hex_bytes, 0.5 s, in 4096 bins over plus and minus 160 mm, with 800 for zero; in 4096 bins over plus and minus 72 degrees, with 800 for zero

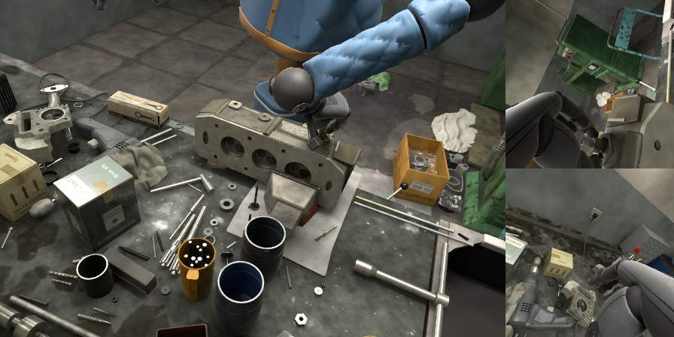R -236 280 800, 0 100 0, -87 0 -49, 96, tips 17 -13 122, 29 106 124, 6 107 125, -18 107 121. L 196 467 652, -1 89 45, -88 20 -42, 8, tips 15 -30 122, 25 -65 125, 6 -45 63, -14 -43 56. Camera 647, 6 68 73, 100 -9 0

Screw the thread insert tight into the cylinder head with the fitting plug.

80180080080080080000080080080080080080080080080080080080082280A7F65B66D22E6E8581A80580C80080080080081288180281C876
